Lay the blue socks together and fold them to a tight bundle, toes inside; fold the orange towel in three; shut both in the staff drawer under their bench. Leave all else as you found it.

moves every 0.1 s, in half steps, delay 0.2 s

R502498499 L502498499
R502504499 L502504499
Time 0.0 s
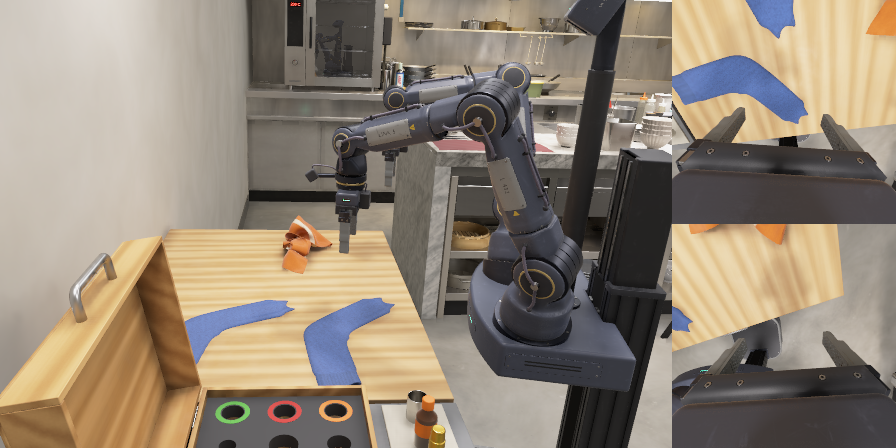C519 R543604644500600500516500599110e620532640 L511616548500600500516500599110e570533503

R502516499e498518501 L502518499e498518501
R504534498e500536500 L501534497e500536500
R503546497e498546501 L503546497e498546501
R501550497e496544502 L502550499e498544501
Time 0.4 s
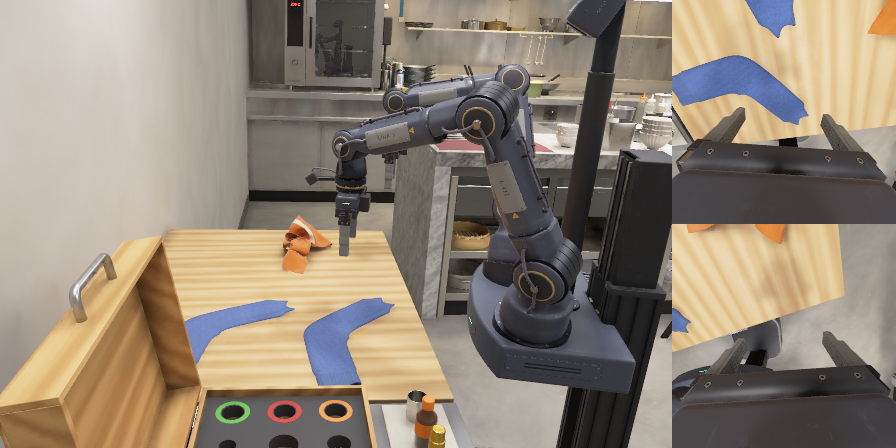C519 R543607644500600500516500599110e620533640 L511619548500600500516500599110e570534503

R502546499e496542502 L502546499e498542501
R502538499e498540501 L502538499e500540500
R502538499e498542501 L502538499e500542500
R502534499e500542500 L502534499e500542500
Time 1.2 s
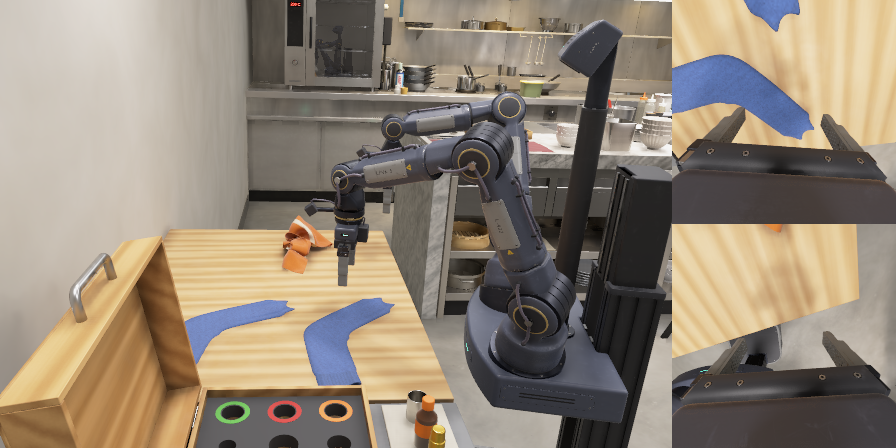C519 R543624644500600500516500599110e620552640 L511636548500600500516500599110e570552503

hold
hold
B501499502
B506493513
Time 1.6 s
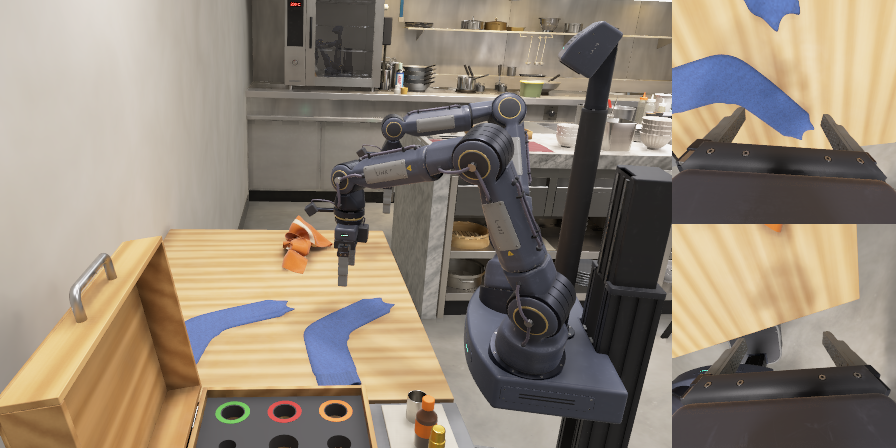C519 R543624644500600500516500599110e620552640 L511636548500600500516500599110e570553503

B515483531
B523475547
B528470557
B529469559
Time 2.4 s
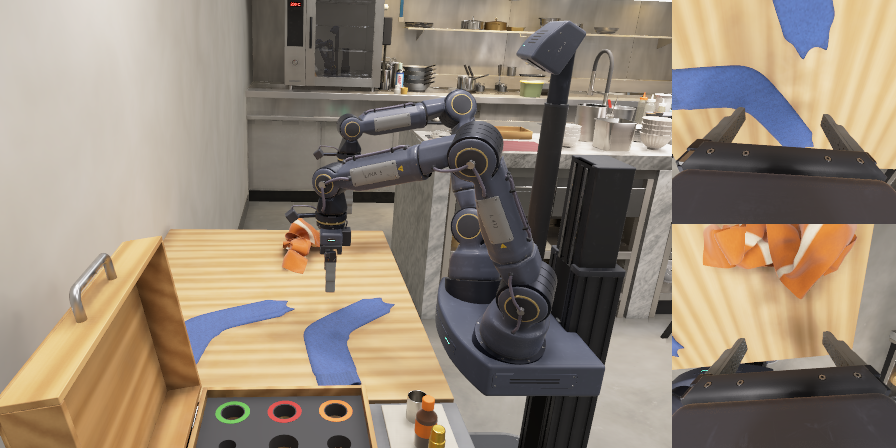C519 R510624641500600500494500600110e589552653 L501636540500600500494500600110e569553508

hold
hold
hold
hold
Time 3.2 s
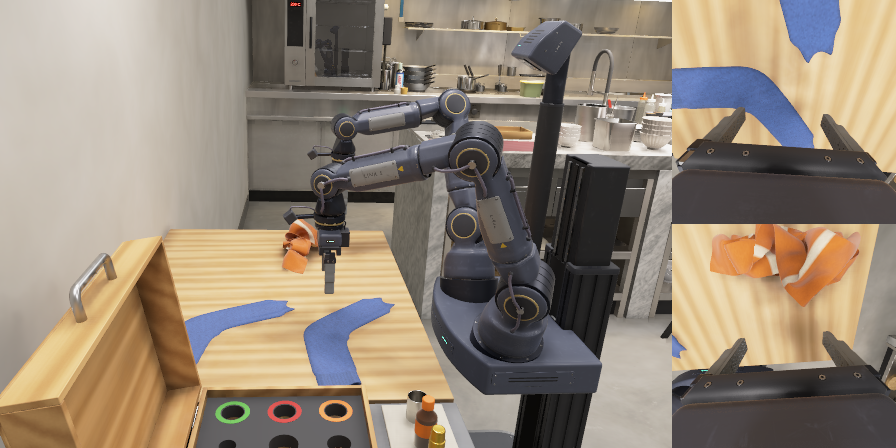C519 R508624637500600500489500599110e583552654 L499636538499600500492500600110e568553509

R464518407501440502500 L425508433501504517500
R461520395501434502500 L418506427502504519460
R461520390501432502500 L415508425502504519460
R462518392499432503500 L418508426500504520460
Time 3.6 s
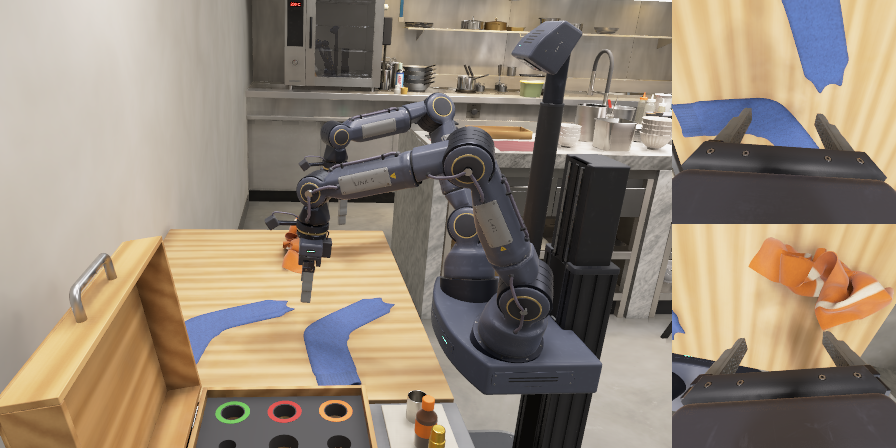C519 R501628621500600500454500589110e573555655 L486638526490600501495499600084e565555506

R462520392499430503460 L415508425500504520473
R460520393499432503460e408546463 L415506425500506520500
R459520391501432502473e409550451 L415506425502506519500
R461520395501432502500e416550442 L416508426502504519500
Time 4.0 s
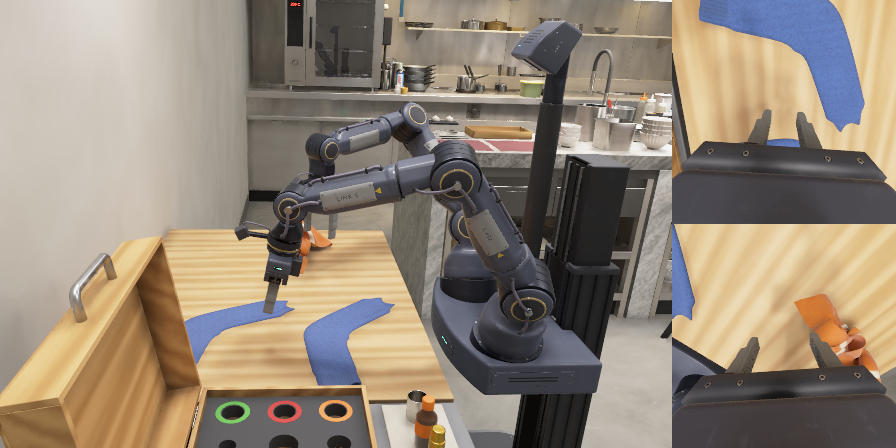C519 R493632598499600500416499555070e554563651 L468640510477597502499497600036e558561502

R462520392499430503500 L413508425500504520500
R460520393499432503500 L416506426500504520500
R461520395499434503500 L418506427502504519500
R461520395499432503500 L417506428502504519500
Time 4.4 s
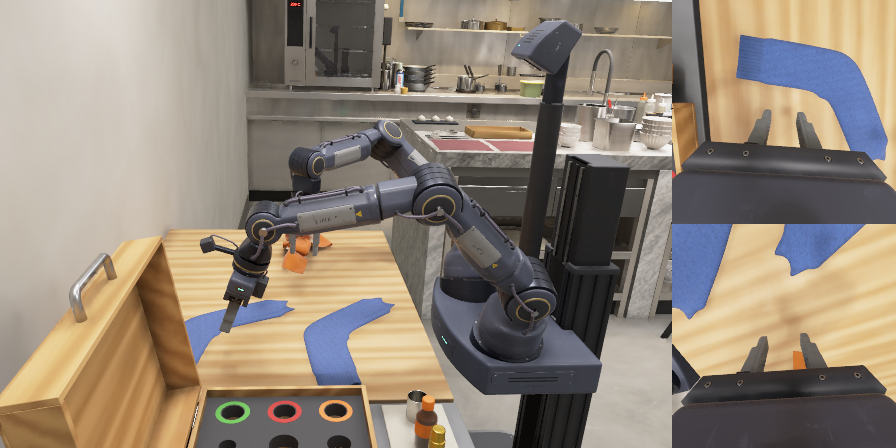C519 R482637573498600500400498501046e533576634 L447642492463593504503497600036e546574494

R464518402501436502500 L421506433499504518500
R471514423501450502500 L439502449500504515500
R479510446499464503500 L459502464501502511500
R492502477499484503500 L482498484
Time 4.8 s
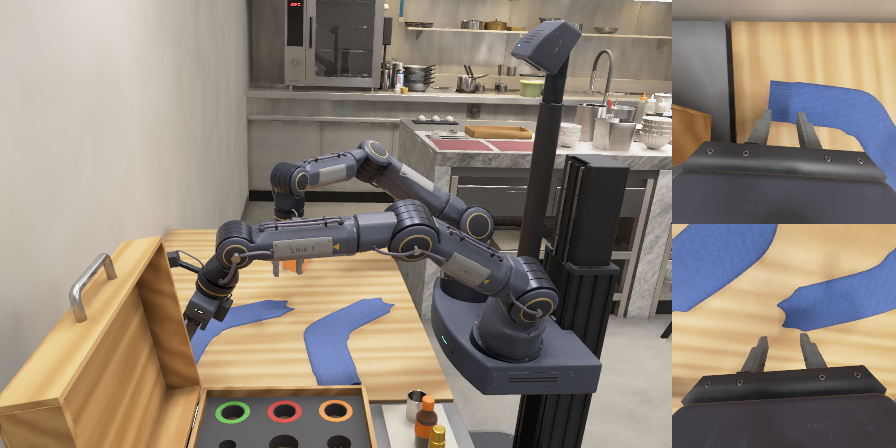C519 R475641553498600499408498460046e526584618 L432644479453588506506496600036e538587491

R499498494499496503500 L495498498499500503500
hold
L503498503
hold
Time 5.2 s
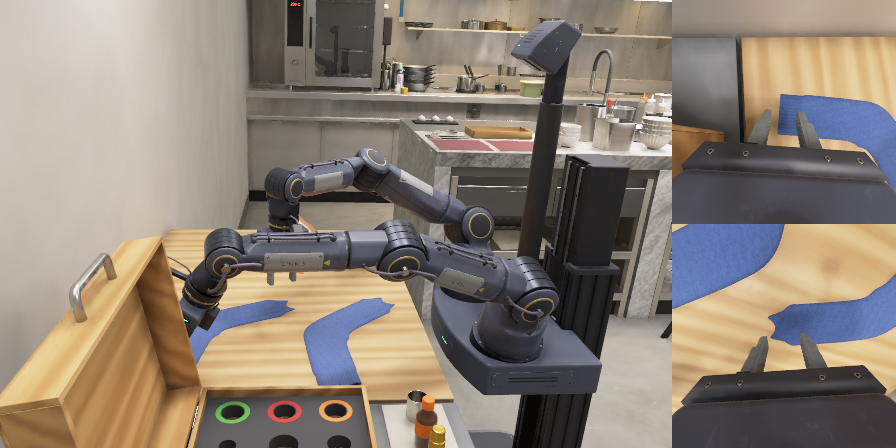C519 R473642548497600499414497450046e524588610 L428644475451587507507496600036e533596490

hold
R502498504 L505496502
R502496504 L506496504
L506496504
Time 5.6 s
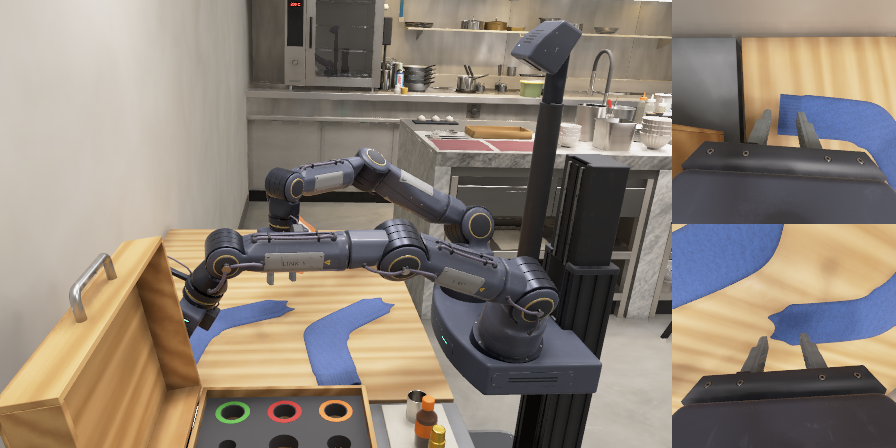C519 R473642548497600499413497450046e524588610 L428644475451587507507496600036e533596490

R503498503
hold
hold
R502518504 L502514505
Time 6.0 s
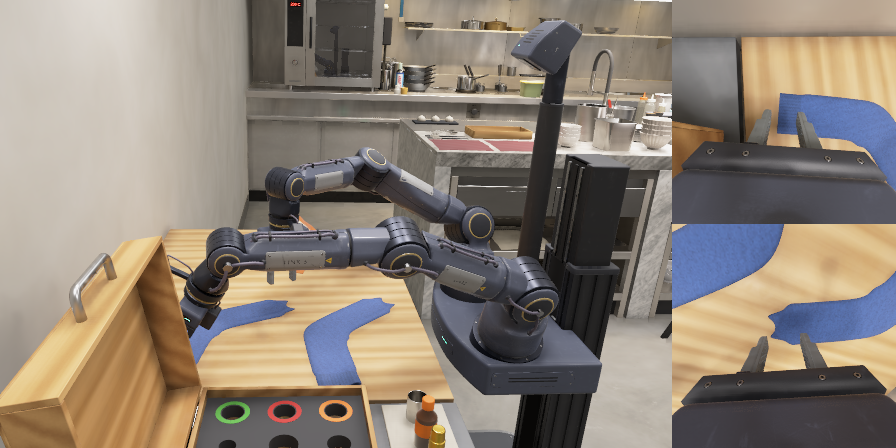C519 R473642548497600499413497450046e524588610 L428644475451587507507496600036e534595490

R499538507e487522510 L502530508
R498554510 L502542508
R499556507 L502544508
R501550506 L502540505
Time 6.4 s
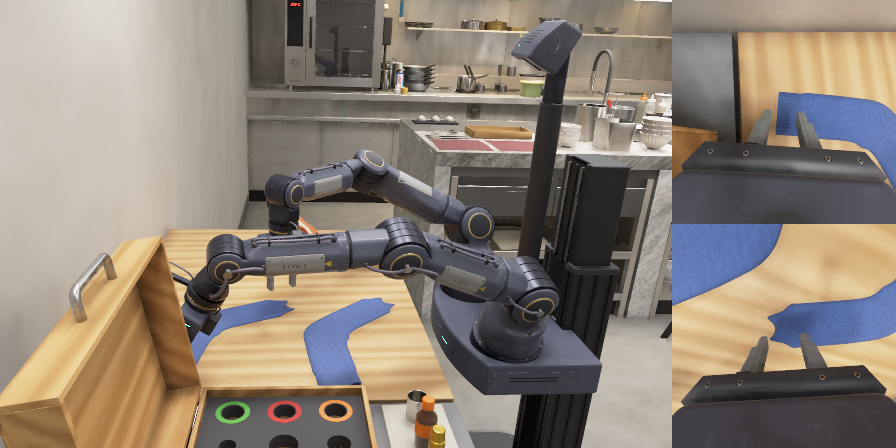C519 R473647549497600498413497450046e523589612 L428648476450587507507496600036e534595490

R502538504 L502532504
R501532502 L503526503
R501528502 L503522503
R503516501 L503512501
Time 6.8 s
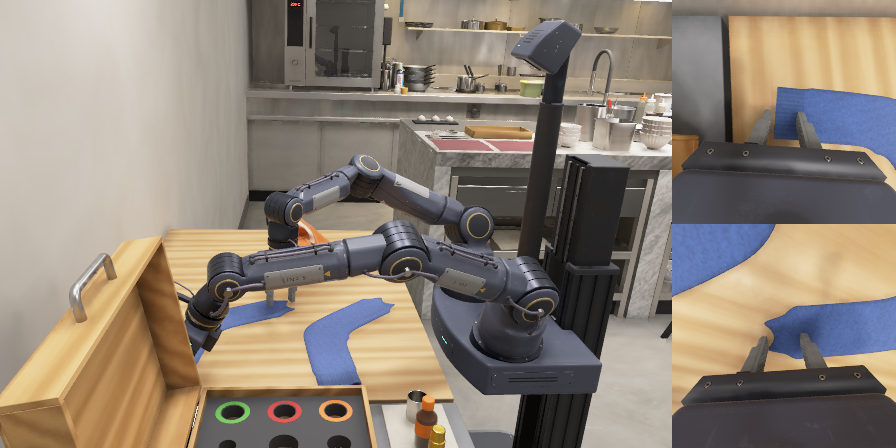C519 R473658550497600498413497450046e521594614 L428658477451587507507496600036e534596489

hold
hold
hold
R501508502500498500490 L503506503499500498464
R497506499500498500490 L502504505
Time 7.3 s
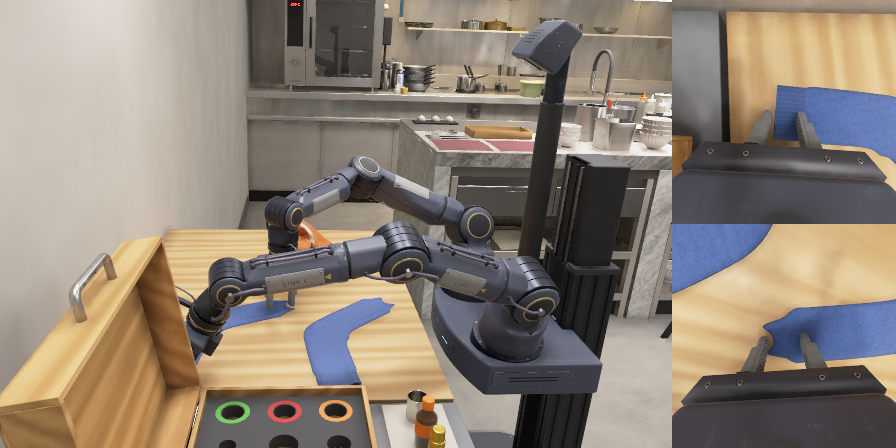C519 R473659550497600498413496450046e521594614 L428658477450586507507496600036e534597488

R491506495500500500490 L503504512
R483506492500500500490 L504504518
R482506490502500499490 L504504518
R483506492502500499490 L504504514
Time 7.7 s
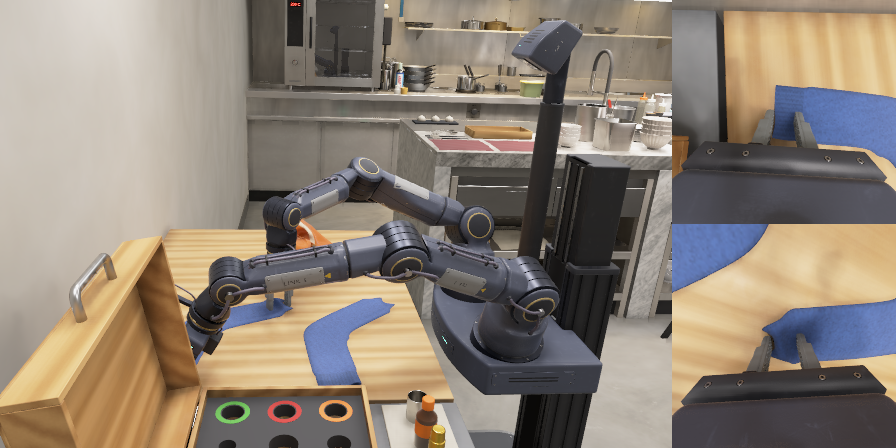C519 R471659549497600498414496450036e521595612 L428658479450586507507496600014e534596489

R491506495500500500490 L504506509
R500506500500500500490
R503506501500500500490
R503506501501500497490
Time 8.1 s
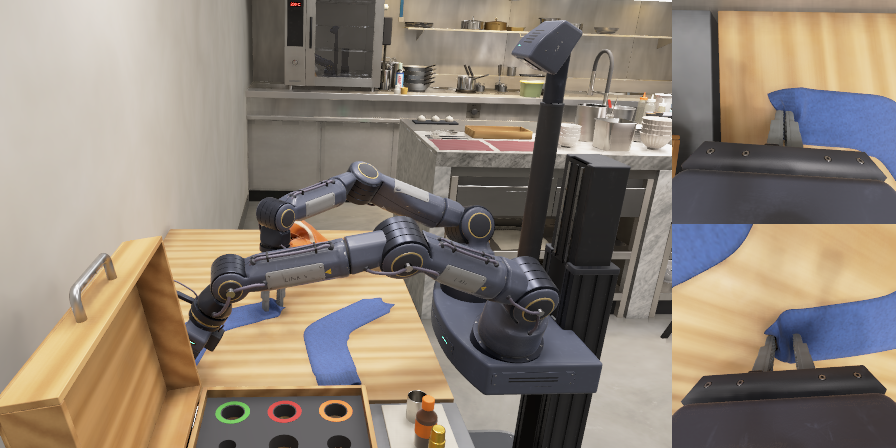C519 R468659547496600498414496450026e520597609 L428658481450586506507497600002e534594490

R503506501501500497492
R503506503502500499492
R503506503500500500492
hold
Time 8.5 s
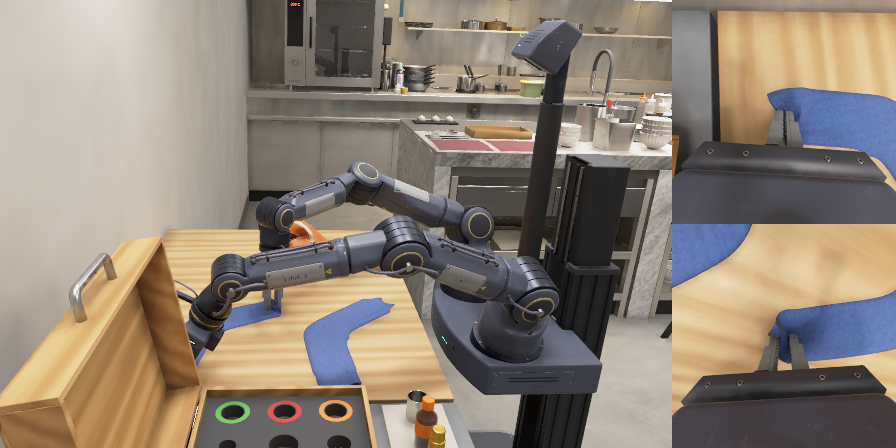C519 R468659547497600498413496450016e520597608 L428658481450586506507497600002e534594490

hold
hold
R512484503 L515484504
R522458505 L530460504
R533432505500498500495 L542434501
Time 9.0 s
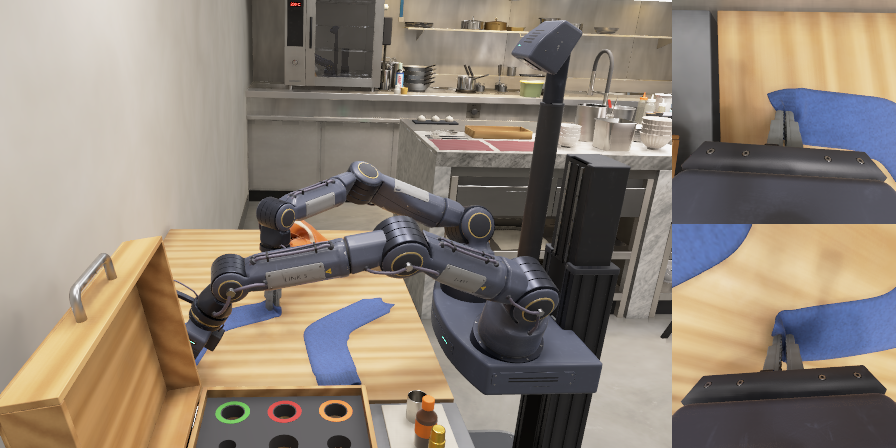C519 R468659547496600498414496450006e520597609 L428658481450586506507497600002e534594490

R539422504e515466513 L551426501499498498500
R548422504502496499500 L564426499500496496500
R556430507501494497500 L574432499500492491500
R566440509501488497500 L590442499500488485500
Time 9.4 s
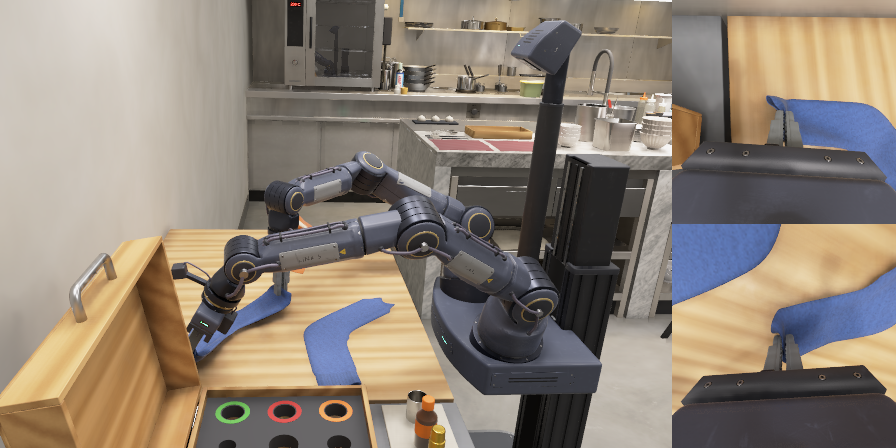C519 R474647548496600498414496449005e523590612 L436647481451587506506497600002e542582489

R568454515501486497500 L597454502500486480500
R571470520501484497500 L605468505499482478500
R571482525501484497500 L608482510500482476500
R569494530501482497500 L612494515500480476500
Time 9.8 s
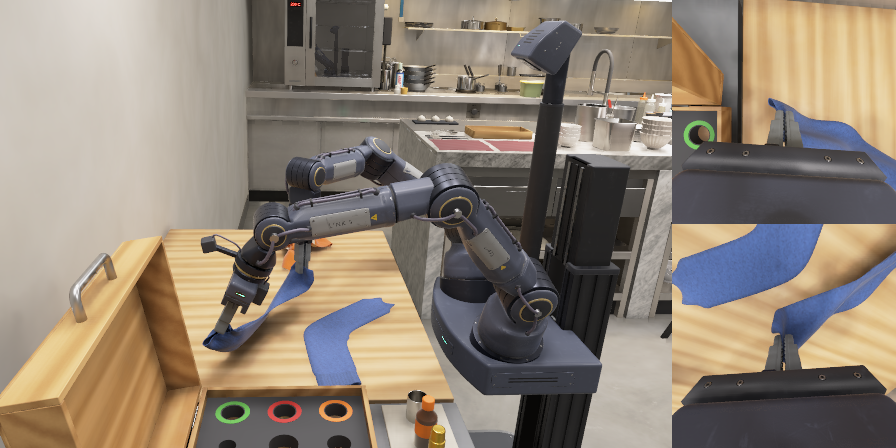C519 R489634550498600499419498442003e530579620 L456634481460592502496496600002e559564490

R566502534501482497500e518484549 L613502516500480476500
R566514529501484497500e513490543 L609514512499482478500
R564526519502488499500e511492533 L597528506500486480500
R562542507502492499500 L585544498500492487500
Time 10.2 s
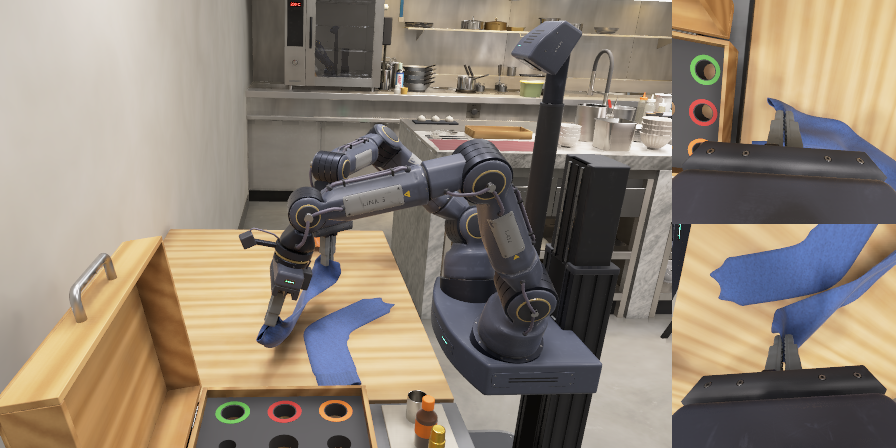C519 R501633556499600499426499433003e533575628 L477633483474596498483498599002e569557492

R559554495 L569554493499496494500
R554556488499498498500 L558556487
R551552487 L552552485
R550544488 L549544486
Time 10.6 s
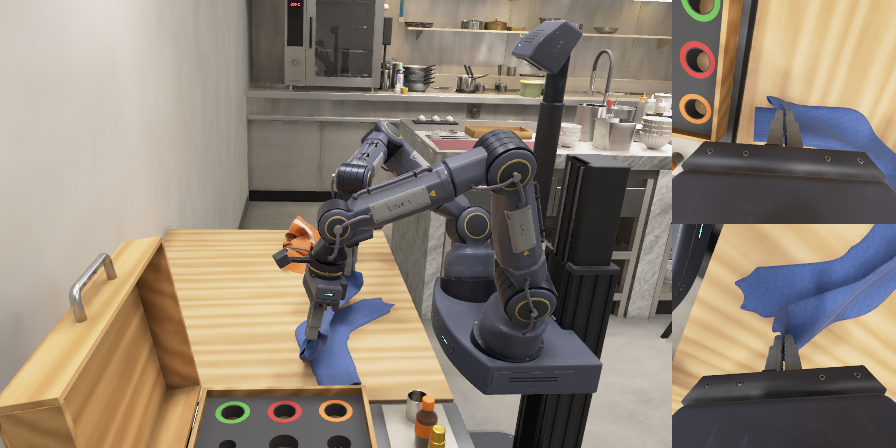C519 R516643557500600500430500428003e534574632 L496643483483598496476500597002e579553491

R545538488 L545538488
R542534490 L542534492
R535526490 L536526492
R522516494 L522514494
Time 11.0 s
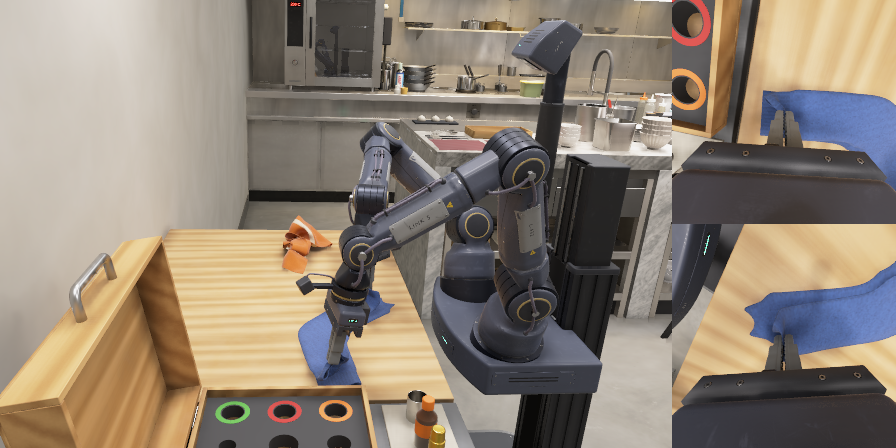C519 R526653554500600500430500428003e534574629 L506653480483598496476500597002e582552490

L508504498
hold
hold
hold
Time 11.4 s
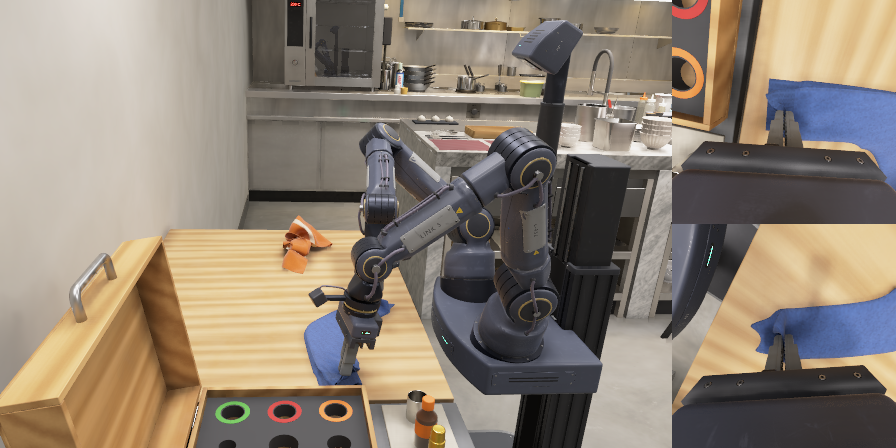C519 R529656553500600500430500428003e533574628 L510656479483598496476500597002e583552489

hold
L500498500
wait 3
R503498501500500500540 L501498502500500500540
R503498501500500500540 L501498502500500500540
R501500502500500500540 L501500502500500500540
R501500502500500500540 L503500501500500500540
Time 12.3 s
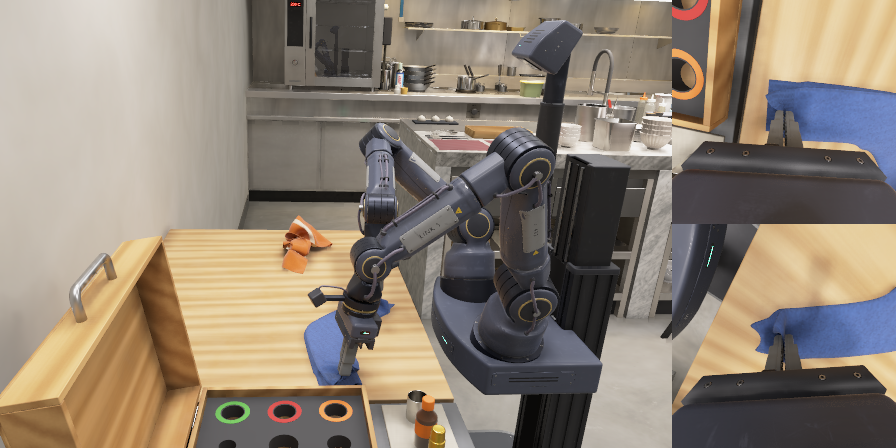C519 R529656553500600500430500428003e533574628 L510656479483598496477500597002e583552489

R501500502500500500540 L503498501500500500540
R503498501500500500540 L503498501500500500528
R503498501500500500533
hold
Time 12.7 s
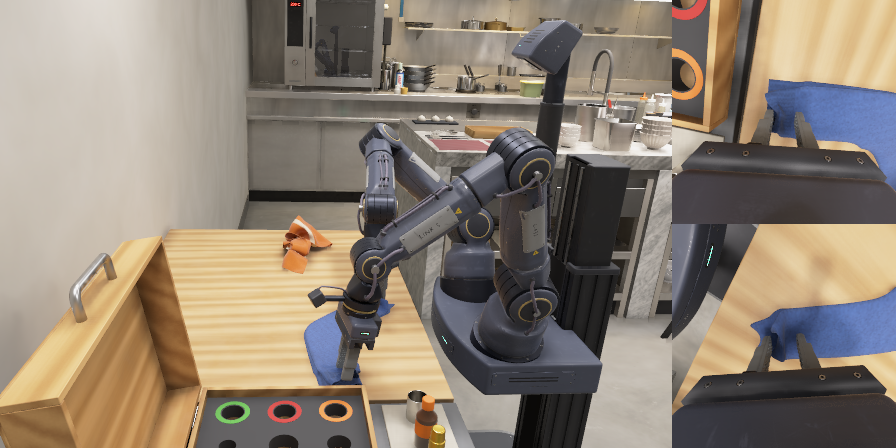C519 R529656553500600500430500428043e533574628 L510656479483599496477500597037e583552489

hold
hold
R501502502 L501486502
R501504502 L501466502
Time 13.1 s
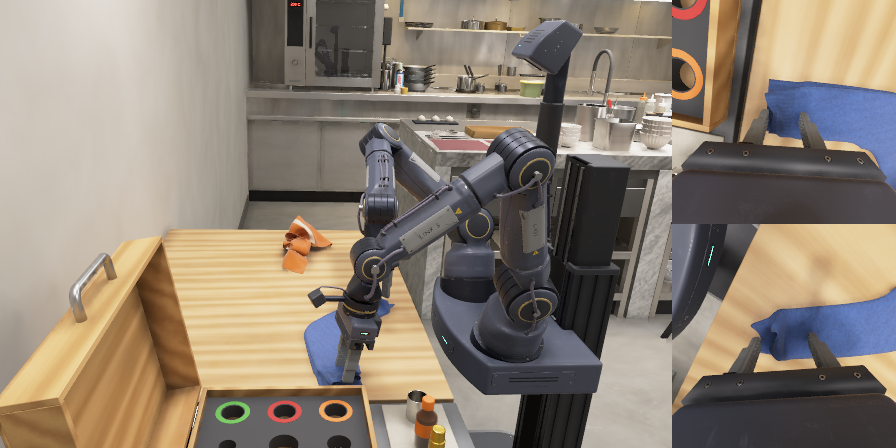C519 R529656553501600500430500428068e533574628 L510656479483599496477500597044e583552489

R501506502 L503448503499506498500
R502508499 L510434507499516494500
R502510499 L513428509500530487500
R501510502 L517428514501546482500
